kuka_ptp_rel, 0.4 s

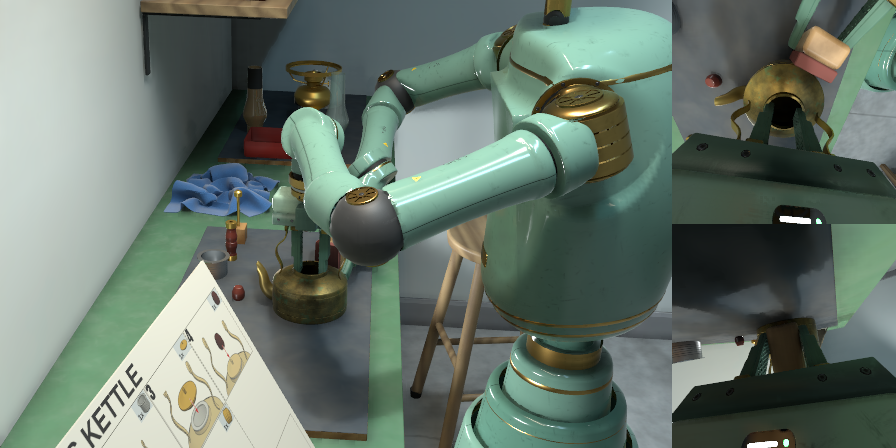R joints 71 40 -100 121 -163 29 -151, 407 17 45, 28 79 -55, -94 33 -1, 40. L joints 81 30 -81 110 -144 118 -59, 438 98 87, -1 1 -100, -99 13 1, 29. Torso joints 282. Base. Camera 360 1313 681, 3 -92 -39, -100 -5 4

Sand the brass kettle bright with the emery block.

R: PTP_REL {A1 0.03, A2 0.04, A3 0.04, A4 0.00, A5 0.17, A6 -0.03, A7 -0.12}
R: GRIP(30.3)
L: PTP_REL {A1 -0.23, A2 -0.09, A3 0.27, A4 -0.09, A5 -0.37, A6 0.42, A7 2.75}
L: GRIP(38.7)
